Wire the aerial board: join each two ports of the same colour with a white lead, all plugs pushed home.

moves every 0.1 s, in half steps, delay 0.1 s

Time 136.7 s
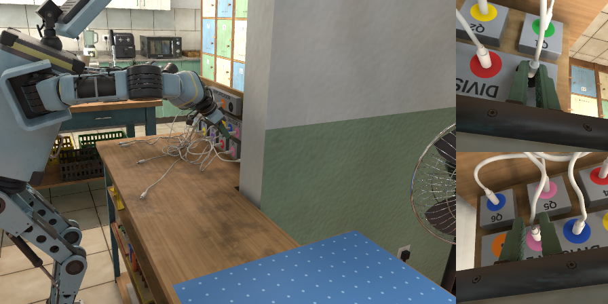C521 R504611586551582526456499590019e444548504 L465609682551583524457501590011e364576694

hold
R498498499498500499480
hold
hold
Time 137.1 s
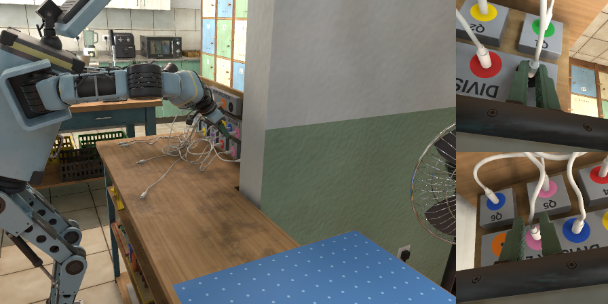C521 R504611586552582525456500590012e444547504 L465609682551582524457501590011e364575694

hold
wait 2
R501498498502498501500
R506498501
R511498505500500500500
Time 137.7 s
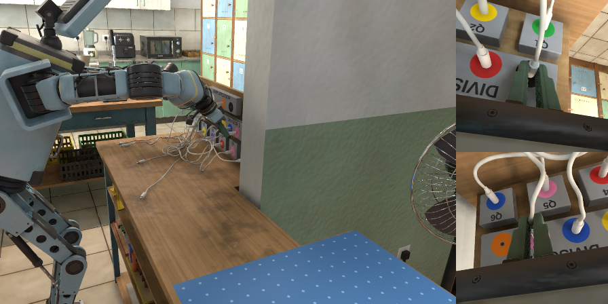C521 R504611586552582526456500590006e444547504 L465609682551582524457501590011e364575694

R519496507
R526496511
R531496515
R531496515
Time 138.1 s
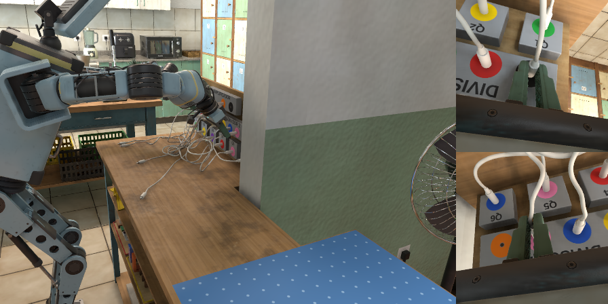C521 R505611587550583525456500590006e444547506 L465609682552582524457501590011e364576693

R530494512
R527496510
R517496506 L496500495
R510498504
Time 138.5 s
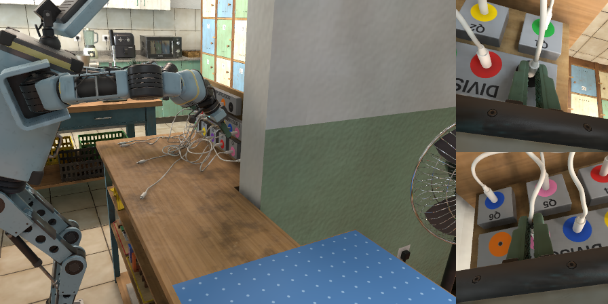C521 R506611587549584524456500590006e444548507 L465609682552582524457501590011e364576693

R502498501
R498498499
hold
hold
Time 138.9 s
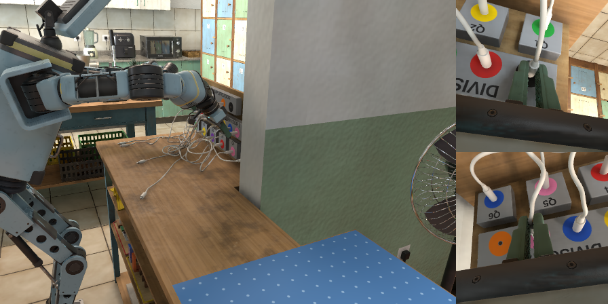C521 R506611587551582526455500590006e444548505 L465609682551583524457501590011e364575694

hold
hold
R497496498
hold
R495494497
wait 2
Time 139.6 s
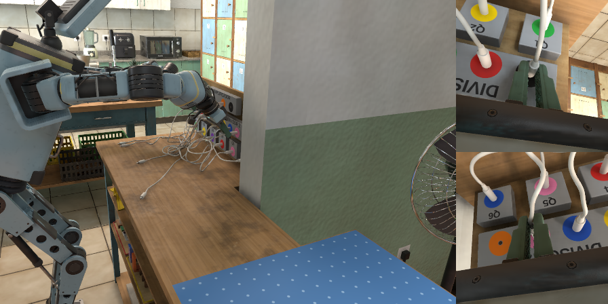C521 R506611587551582526455500590006e444548505 L465609682551583524457501590011e364575694

hold
R495496497500500500521 L495500497500500500517
hold
hold
hold
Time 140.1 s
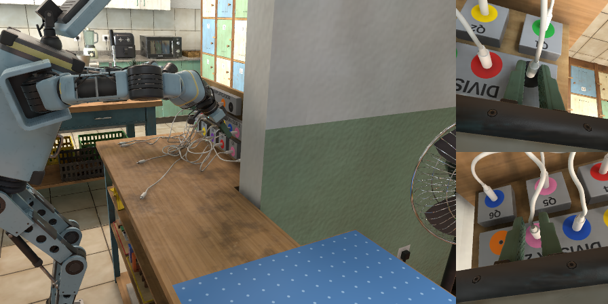C521 R505610587551582526455500590026e444548504 L465609682551583524457501590025e364575694

R494492494 L494496499
R479474485 L484482492
R460454470 L474472486500508500500
R439446455e474470436 L468474480500518500500e478488524
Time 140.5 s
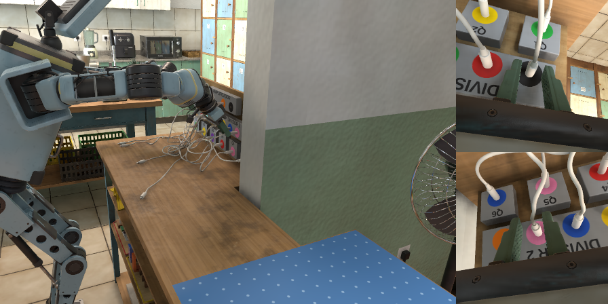C521 R503608585551582526456500590027e443546502 L463607681551583524457501590028e363575695

R427452440e466474422 L471484482502524501500e475490525
R420464431e462488417 L477490483502526501500
R425478432499494502500e459502418 L483496485500526500500
R432492439499486502500e457512419 L485498486498528499500
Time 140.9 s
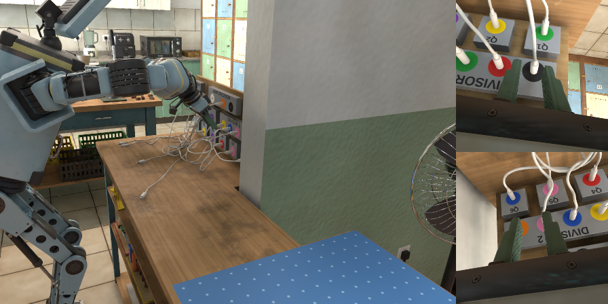C521 R488598573552581526455500590027e437542486 L457603677554583516472500596028e358573700

R444500453500476500500 L484500488500528500500
R460502470500468500500 L484498488500526500500
R474504481499462502500 L483500485500526500500
R481504488500460500500 L483498485500528500500
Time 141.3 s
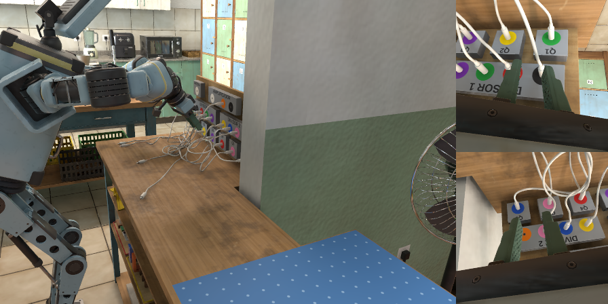C521 R476597563547581534441500581027e428546470 L453603674556583505492500600028e353574703

R480504490500462500500 L482500487500528500500
R479504489500462500500 L482502487500526500500
R480504487500462500500 L481504486500526500500
R481504488500460500500 L479502485500528500500
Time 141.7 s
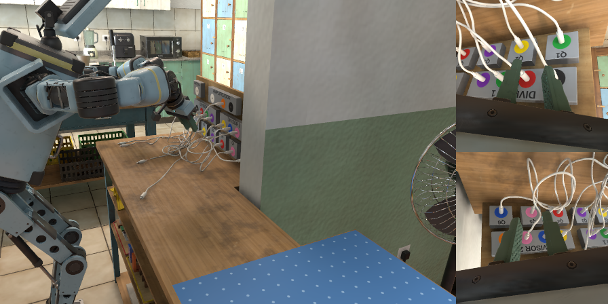C521 R472597560535582546420500560027e423550463 L449603671556582493512500599028e349575705

R481504488500460500500 L479502485500528500500
R480506487500462500500 L480504487500526500500
R480508487500462500500 L479506485500526500500
R481506486498460499500 L479504485500528500500
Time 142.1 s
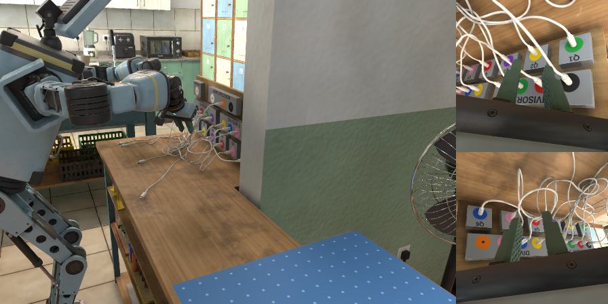C521 R467598557520582554406500535027e419553459 L445603668554582482532500595028e346576707

R479506485498460499500 L479504485500528500500
R478508486500462500500 L478504486500526500500
R480508487500462500500 L476506485499526502500e490498505
R481508486500460500500 L476508485499528502500
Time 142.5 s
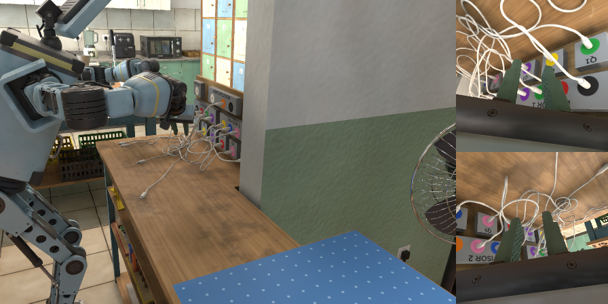C521 R463600554504582558400500506027e418555458 L440604664549582471551499586028e343577708

R479508485500460500500 L477508483500528500500
R479510485500462500500e503496502 L477508483500526500500
R480510483499462497500e507494504 L476506485500526500500
R480510483498460499500e508496505 L476508485500528500500
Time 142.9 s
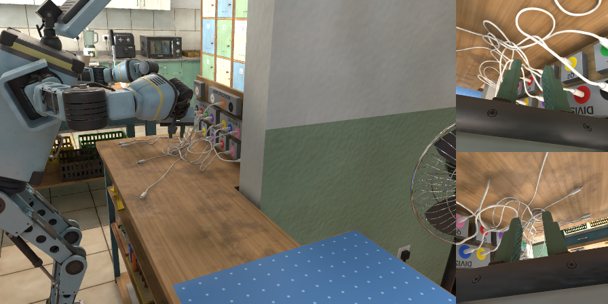C521 R458602551486582556403500477027e418555458 L435606661542582462568500574028e341578709

R480512483500462500500e512500507 L475512484500528500500
R481510486500462500500 L476506485500526500500
R480508483500462500500 L475508487500526500500
R480510483500460500500 L475510487500528500500
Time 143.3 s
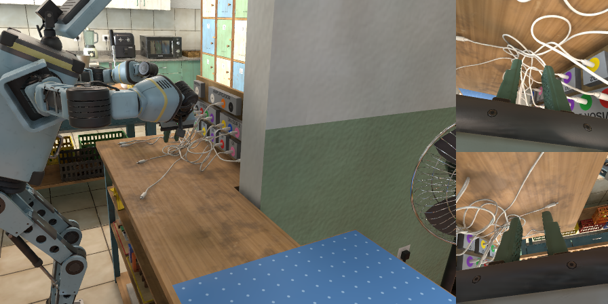C521 R454604547471582550414500450027e420555460 L429608658533582454581499558028e340579709

R483512482498462499500 L476510485500528500500
R483512482498462499500 L476508485500526500500
R483512482500462500500 L475510487500526500500
R483514482500462500500 L474510486500526500500
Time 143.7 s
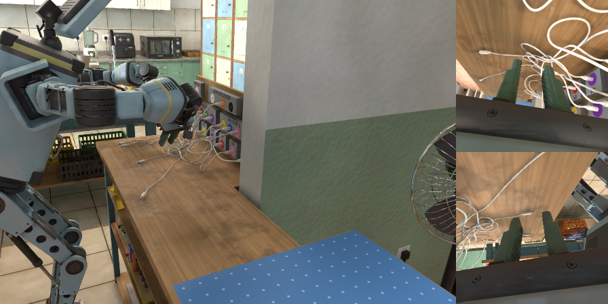C521 R450606543458582539432500427027e423555463 L424610655524582448591499540028e340581709

R483514482500462500500e513490513 L476510485500526500500
R483512482500460500500e514492518 L475510487499528502500
R486512482498460499500 L475512487499528502500
R486514482498462499500 L475512487500528500500
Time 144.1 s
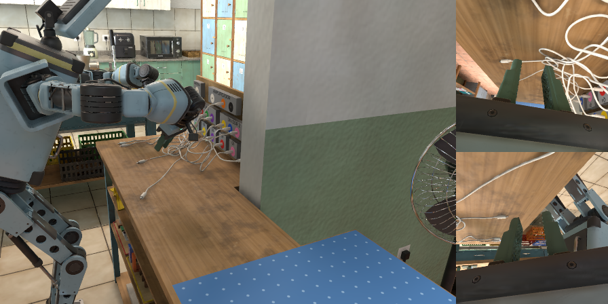C521 R446609539448582526456501410027e426554466 L418612652512582444598499521028e340582708

R486514482500462500500 L475512487500526500500
R486514482500462500500 L477512488500526500500e506498499
R487514483500462500500 L477512488500528500500
R487514483500462500500 L478510491500528500500
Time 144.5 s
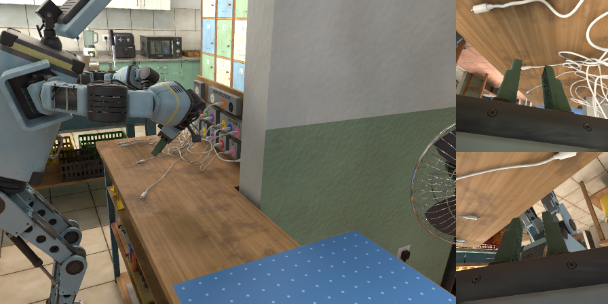C521 R443612535444582509484500401027e428554469 L413615649501582443600499501028e341583707

R487514483500462500500e510496514 L476510490500526500500
R489514484498462499500e509494513 L477512488500526500500
R489514484498460499500e509494513 L479512489500528500500
R489514484500460500500 L478512491500528500500
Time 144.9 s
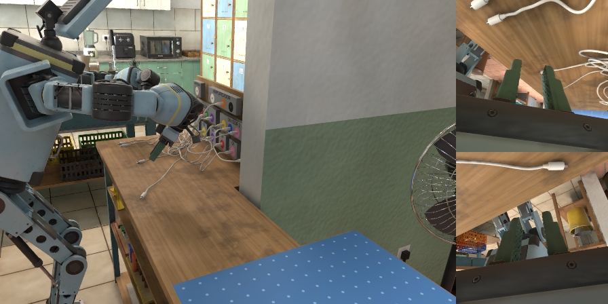C521 R440615531443582493513500401027e430554472 L408617647489582444598499480028e343584706

R492516483500462500500 L478514491500526500500
R493514484500462500500 L479512492500526500500
R492514486500462500500 L479510492502526501500
R492514486500462500500 L481512493502526501500
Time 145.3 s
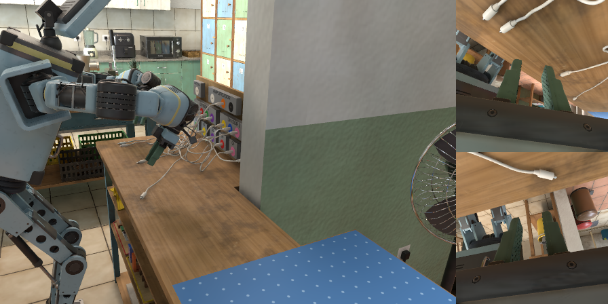C521 R438618528448582476542500409027e432554474 L403620645478582447592499460028e345585705

R492514486500462500500 L481512493500528500500
R494514487500462500500 L481512493500528500500
R496516488500462500500e507496511 L483512494500526500500
R496516488498462499500 L483514494500526500500
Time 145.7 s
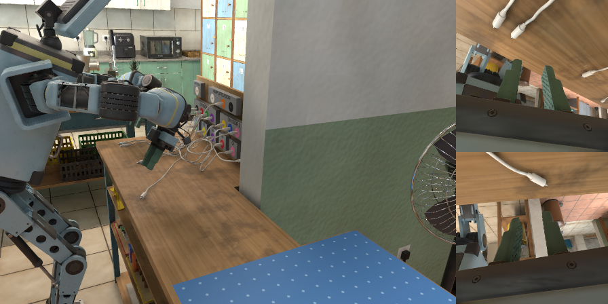C521 R437621525457582462566501425027e433555476 L399622643468582453582499442028e348586703

R496514488499462497500 L483512494500528500500
R497514489501462498500 L484512495500528500500e514494492
R497514489500462500500 L484512495500526500500e517484496
R497514489500460500500 L484512495500526500500e517484496
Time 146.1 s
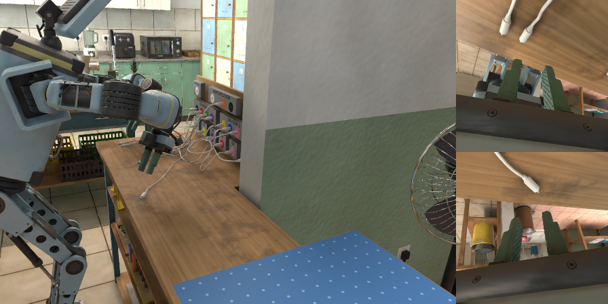C521 R436625522470582452585500447027e434555478 L395625642459582461568499427028e350587701

R497516489500460500500 L483520494500526500500e513492494
R497520489500462500500 L479526492500526500500e510494495
R495530490500470500500 L480534490500520500500e507496497
R492540490500482500500 L485536493e501504498
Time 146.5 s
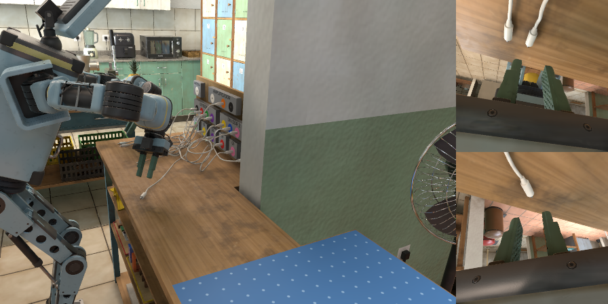C521 R436628520486582445597500475027e435556478 L391629640452582470552499415028e353584700

R494534491 L492528495
R498518496
L500502500
R500500500500500500500
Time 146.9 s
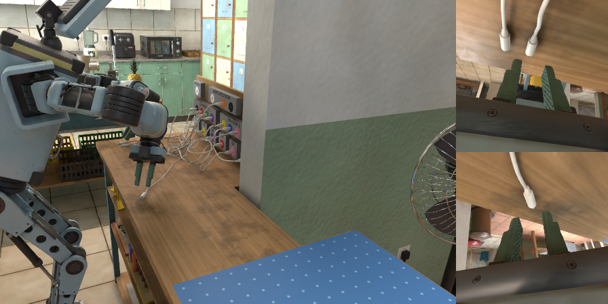C521 R434635518490582444598500483027e435558478 L389635639451582471549499413028e353586700

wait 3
R501502503
hold
R502500501
hold
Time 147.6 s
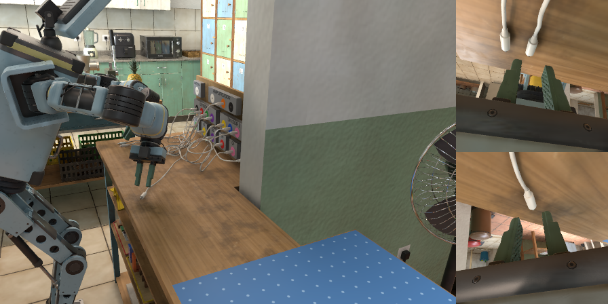C521 R435635519490582444598500483027e435558479 L389635639451582471549499413028e353586700

hold
R501516498 L496518502500502500500
R502530497 L494534506
R501534498 L495536504
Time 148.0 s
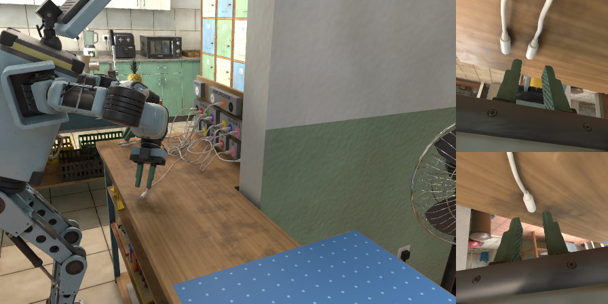C521 R435637518490582444598500482027e435559479 L388638640450582472548499412028e353586700

R500530500 L499528502
R500522500 L500522500
R500512500 L500514500
R500504500
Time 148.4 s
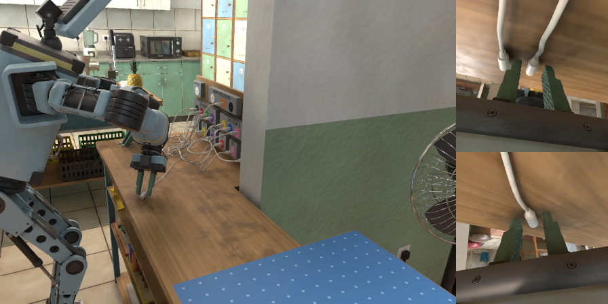C521 R435643518490582444598500482027e436562480 L388643640450582472548499412028e352589699

hold
R500500500500500500472 L500500500500500500472
hold
hold
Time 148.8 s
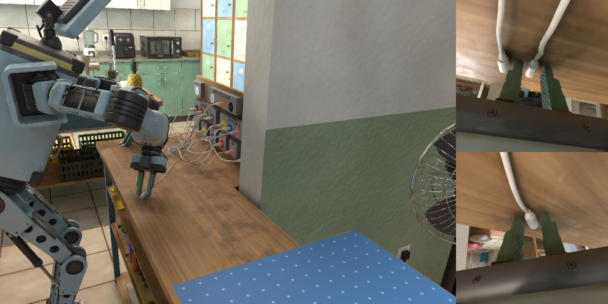C521 R435643518490582444598500483016e436562481 L388644640450582472548499412017e352590699

hold
hold
hold
R502474501 L500480500
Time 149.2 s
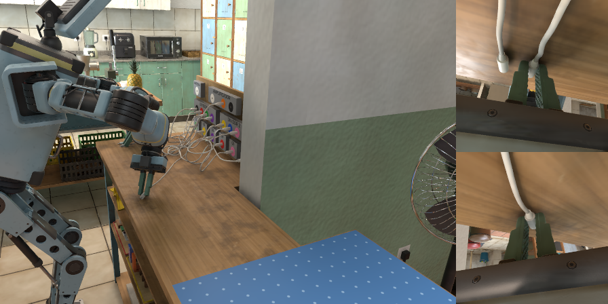C521 R435643518490582444598500483011e436562481 L388644640450582472548499412011e352590699

R503448502500502500500 L503456499
R507434507500514500500e493470489 L508434498500498500500
R510434511500526500500e496468495 L510424495500494500500
R510448514500534500500 L516426493500484500500
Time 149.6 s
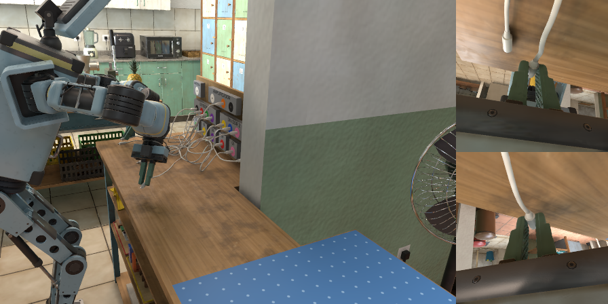C521 R436632519486582445597500476011e435558479 L389633640451582471549499413011e352586700

R507466511499538502500 L516440493499474502500e498472511
R507476511500540500500 L518452494499470502500e493474512
R505480510500538500500 L519464493500470500500
R505482510500538500500 L517470492500470500500
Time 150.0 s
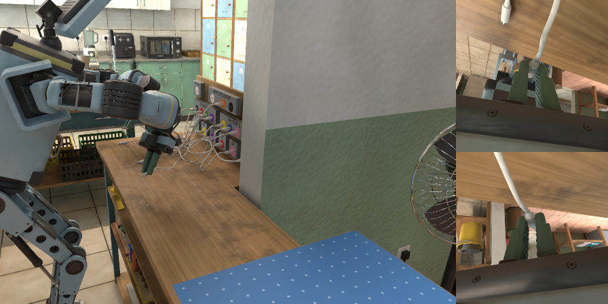C521 R438625522471582451586500449011e435555478 L393621638457582463565500424011e352580702

R509480513500538500500 L519470493500468500500
R509482515500538500500 L518474494500468500500
R509484515500538500500 L519474493498470499500
R509484515500540500500 L521474492498470499500
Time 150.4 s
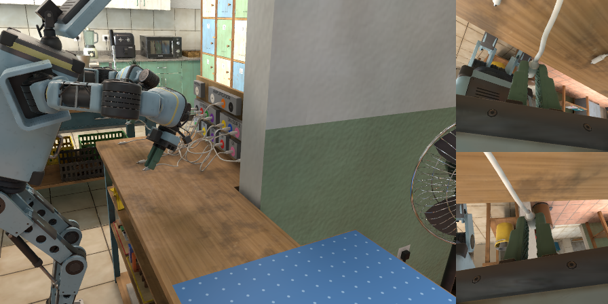C521 R439621525458582461568500427011e434554477 L397614637467582454581499441011e350578704

R509486515500540500500 L523476493500470500500
R511486516500538500500 L523478493500470500500
R513486517502538501500e497492498 L523478493500470500500e493486507
R514488518502538501500 L525478494500470500500e496484507
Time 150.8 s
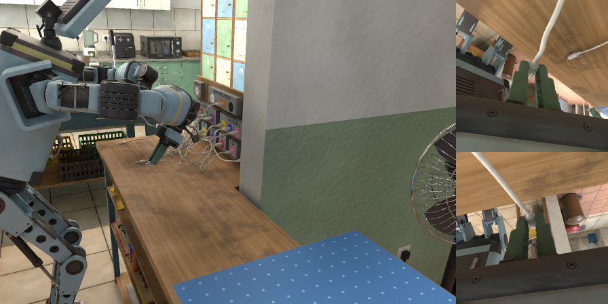C521 R442617528449582475544500410011e433554476 L402609635478582447592499461011e349576705

R515488517500538500500 L525478494500470500500e494488506
R517488518500538500500 L525480494500470500500e495490504
R518488521500538500500 L525480494500470500500e495490504
R516490520500538500500 L528482494498470499500e498490503
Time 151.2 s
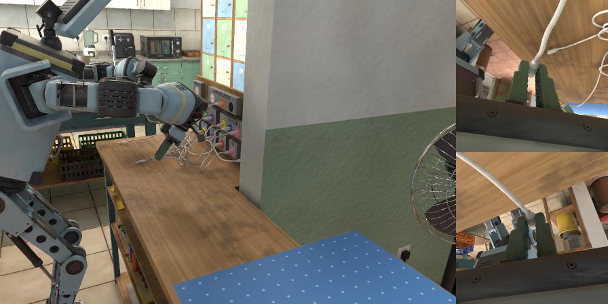C521 R445615532444582491516500401011e433553475 L407605634491582444599499483011e348573706

R518490521500540500500 L529482495498470499500
R519490519500540500500 L528482494500470500500
R519490519500538500500 L528482494500470500500
R521492520500538500500 L529484495500470500500
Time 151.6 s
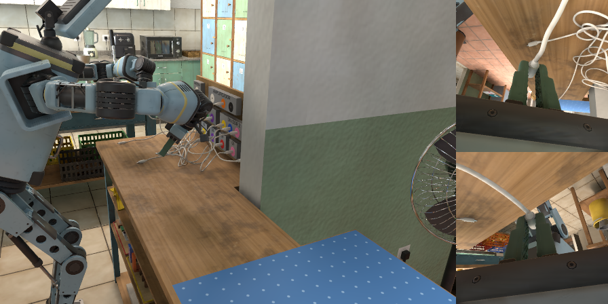C521 R449612537444582508486500401011e432553474 L413601633504582443600499506011e348571707

R522492521502538501500 L528484496500470500500
R522492521502538501500 L531484496500470500500
R522494521500540500500e494494491 L531486496500470500500
R523494519500540500500 L528488496500468500500
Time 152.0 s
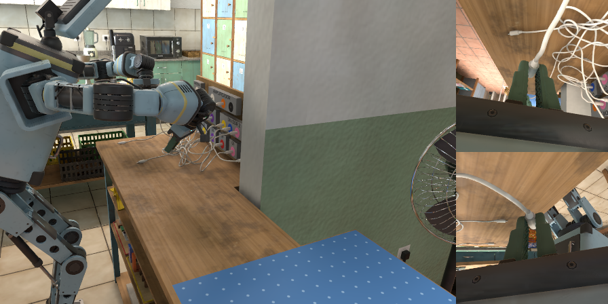C521 R454611541448582524458500409011e431554472 L420597631517582445596500529011e349569706

R523492519501538498500 L528488496500468500500
R525494520501538498500 L531486496500470500500e509480496
R525496520500538500500 L531488496500470500500
R525496520500538500500 L532488499500470500500
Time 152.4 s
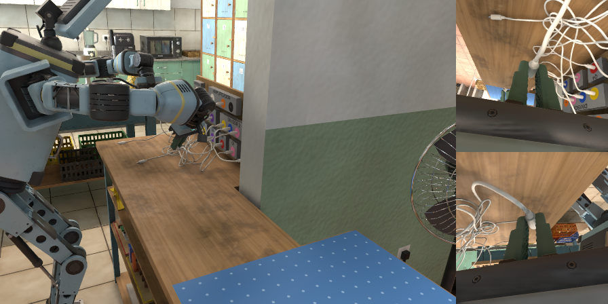C521 R459610546458582538433501425011e429553470 L426594631529582451586500550011e351565706

R526494519500538500500 L530490497500470500500
R526494519500540500500 L532488499498470499500
R526496519500540500500e496494495 L532488499498470499500
R526496519500538500500 L531490500500470500500
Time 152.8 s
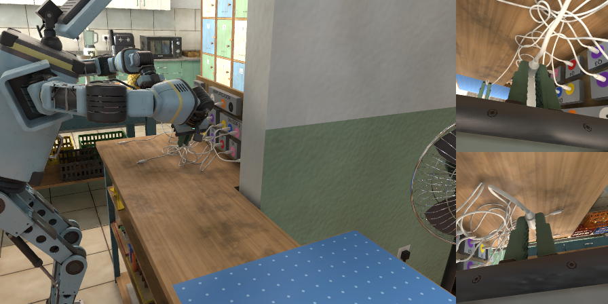C521 R465609550471582549414500448011e428554468 L433592630540582458573500569011e354563704

R528496520500538500500 L529490499500470500500
R527500517502538501500 L529494499500470500500
R527496517503538499500 L531490500500470500500
R527496517500540500500 L531492500500470500500
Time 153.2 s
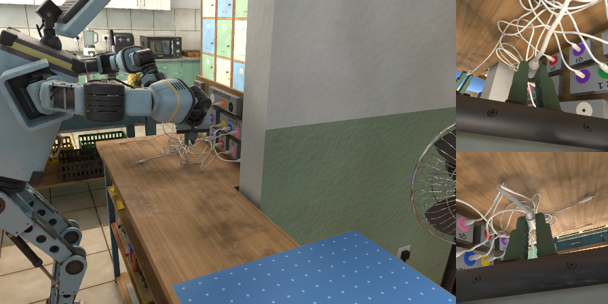C521 R471608554486582556403500475011e427553467 L440590630548582468555500583011e358559701

R530498516500538500500 L528492501500468500500
R530498516500538500500e502488504 L528492501500468500500
R528498515500538500500 L528492501500470500500
R527498517500540500500 L529492502500470500500
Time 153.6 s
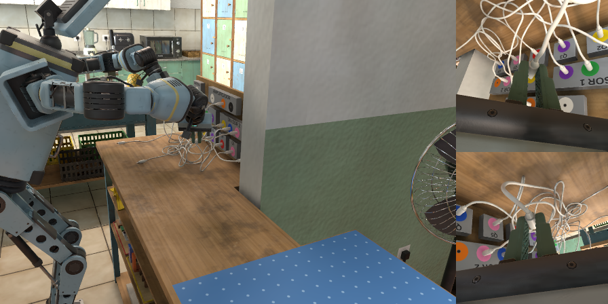C521 R477607558502582558400500504011e426552467 L446588630554582480534500594011e363557697

R526502514500540500500 L528498504502470501500
R528496515500538500500 L528494501500470500500
R528498513500538500500e509482515 L527494503500470500500e513496487
R526500511500540500500 L526494504500470500500e524482473
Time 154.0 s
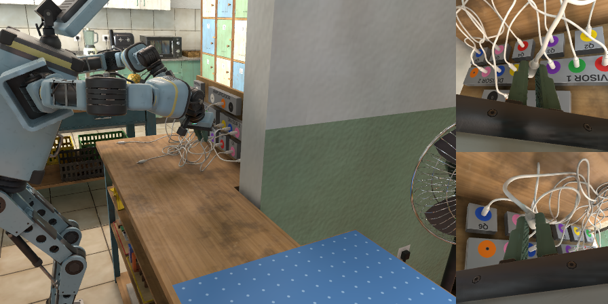C521 R483607561519582554406500533011e428550469 L452587631557582493512501599011e368554691

R526498511500538500500 L527494503500470500500
R528498513500538500500e514500518 L527494503500470500500
R529500511500540500500e515498521 L526496504500470500500
R527502510502540501500e516490527 L525498506500470500500
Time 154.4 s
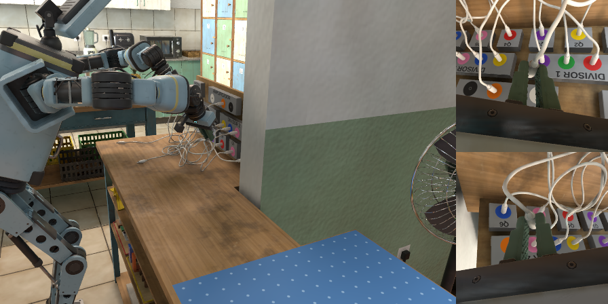C521 R489607564534582546419500559011e430547473 L458586632557582506489501599011e373551685

R526498511502540501500 L525496506500470500500
R527502510499540502500 L527498505500470500500
R532502513499538502500 L532498506500470500500
R544502520500536500500 L546498513500474500500
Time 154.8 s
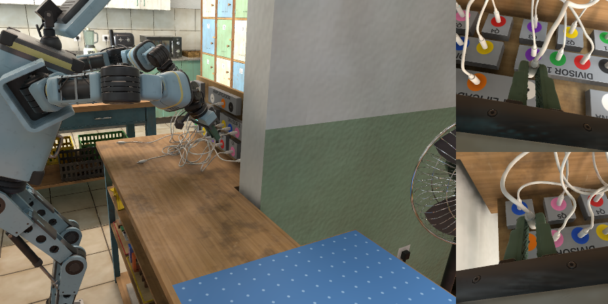C521 R495607566546582534440500580011e434545479 L464586633554582518467501594011e378549677

R556504528500532500500 L559500515500480500500
R556506531500518500500e524494560 L556502516
R550504526 L544504516
R526502514 L524500510
